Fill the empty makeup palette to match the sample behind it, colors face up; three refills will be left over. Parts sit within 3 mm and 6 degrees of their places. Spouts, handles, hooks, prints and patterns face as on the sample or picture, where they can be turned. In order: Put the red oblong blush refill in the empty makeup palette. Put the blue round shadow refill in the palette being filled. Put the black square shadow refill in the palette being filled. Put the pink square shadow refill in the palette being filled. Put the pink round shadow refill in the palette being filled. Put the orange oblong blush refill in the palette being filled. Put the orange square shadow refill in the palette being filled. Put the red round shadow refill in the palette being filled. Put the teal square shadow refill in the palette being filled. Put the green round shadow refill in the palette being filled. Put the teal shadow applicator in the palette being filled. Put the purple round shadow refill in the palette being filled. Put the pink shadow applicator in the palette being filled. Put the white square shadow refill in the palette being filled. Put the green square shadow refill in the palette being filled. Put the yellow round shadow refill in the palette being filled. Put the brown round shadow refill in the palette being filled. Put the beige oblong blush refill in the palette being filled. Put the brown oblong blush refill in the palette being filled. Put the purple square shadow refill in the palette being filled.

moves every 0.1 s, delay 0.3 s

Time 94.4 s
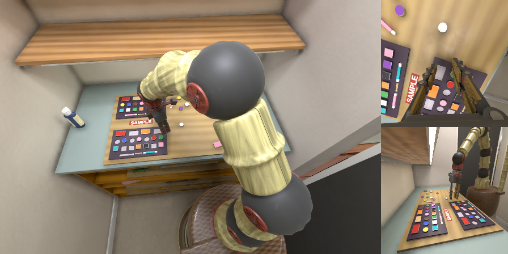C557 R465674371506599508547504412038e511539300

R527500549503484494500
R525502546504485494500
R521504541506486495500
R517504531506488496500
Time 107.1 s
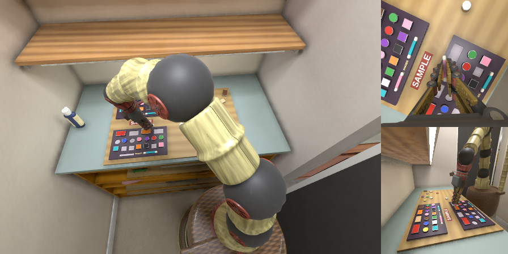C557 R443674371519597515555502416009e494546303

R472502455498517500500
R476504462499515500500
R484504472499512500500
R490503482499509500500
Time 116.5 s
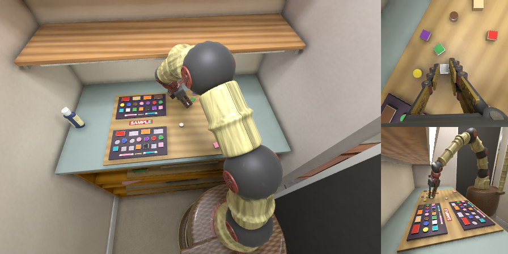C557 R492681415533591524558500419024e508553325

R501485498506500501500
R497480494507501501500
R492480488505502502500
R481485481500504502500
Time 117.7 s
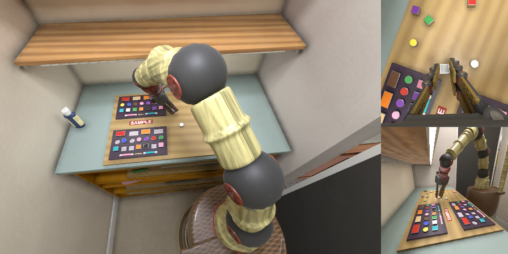C557 R473673398533593519547502412024e502548315

R458499459498508502500
R457499459498508502500
R457499459498508502500
R458499459498508503500
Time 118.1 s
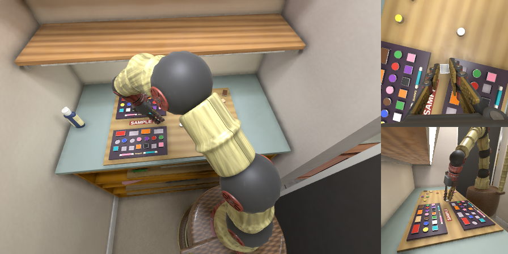C557 R454673380532594515536503407024e495548309

R459499458498508503500
R458499459498509502500
R458499460499508502500
R462501464499508502500
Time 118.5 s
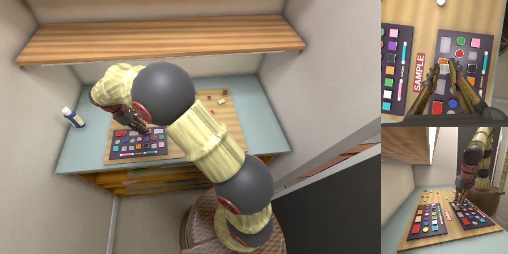C557 R437673364531595510525502403024e487550305

R469503469498507502500
R479504478498505501500
R487504486499503501500
R494501493
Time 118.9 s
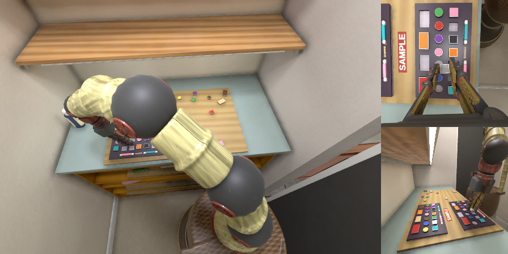C557 R421674350530595506514502401024e480553300

R499499496500501501500
hold
hold
R501499500
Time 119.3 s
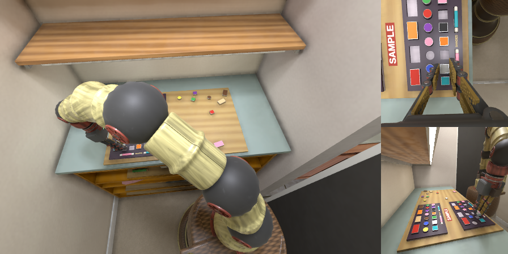C557 R416676345529596504511500401024e476555299

hold
hold
R502501499
R502504499
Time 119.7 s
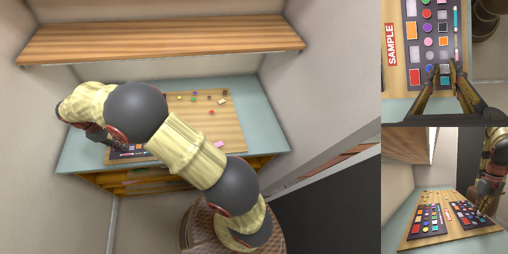C557 R416676345529596503510500401024e476555299

R502507499
R501506500
R502504500
R503501500
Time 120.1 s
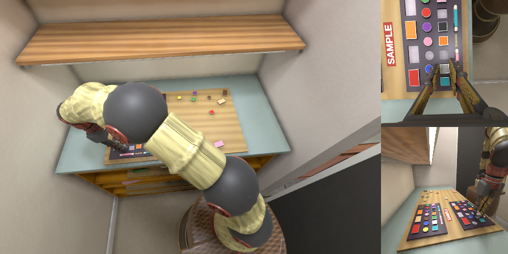C557 R416677345529596503510500401024e475555299

R503500499
R502499499
hold
R502499499
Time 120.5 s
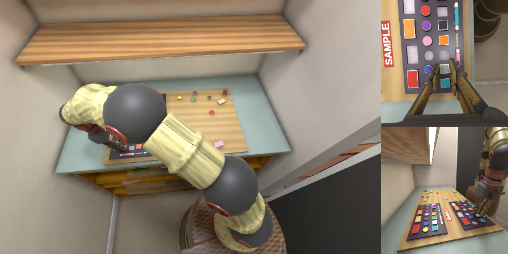C557 R417679345529596503510500401024e475556299

hold
hold
R502499499500500500510
R502499499500501500506
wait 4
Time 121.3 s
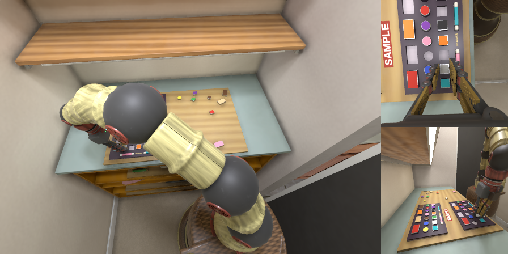C557 R417680345529596503509500400027e475556300

R501495500
R501489500
R504483502500498500500
R508482505500496500500
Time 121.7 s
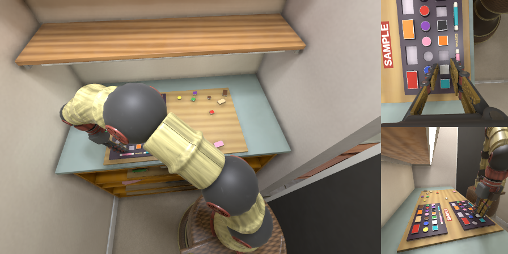C557 R417680345529596503509500400030e475556300

R516487512500493500508
R525493521500490501500
R534497530500487501500
R540498537501485501500
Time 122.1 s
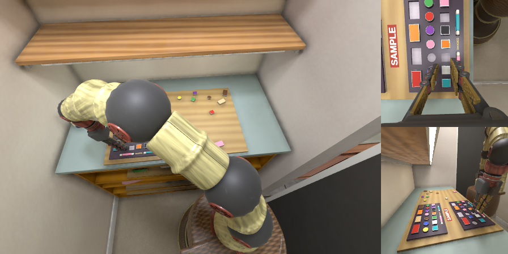C557 R418674346529596504513500401030e477554299

R543498539502485500500
R544497540502484500500
R543498539502484500500
R543498540502484500500
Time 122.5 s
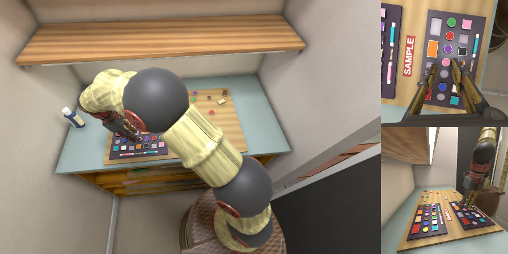C557 R432674359526596509531501405038e485550301

R544498540502485499500
R544498540503485498500
R543498540503484498500
R543498539503484498500
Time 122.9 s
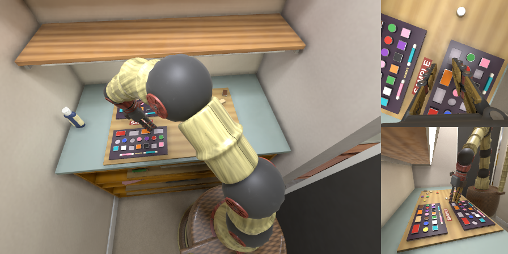C557 R448674375523596516551502414038e494546305

R544498540503484498500
R544498540503485498500
R544498540503485498500
R544498540503485498500
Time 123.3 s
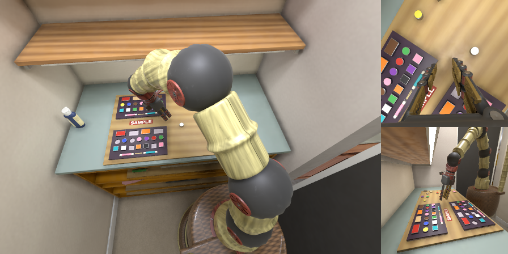C557 R465674391520595523568503427038e503545308

R544498540504484497500
R544500540505484497500
R541502537505485496500
R536503532505487496500
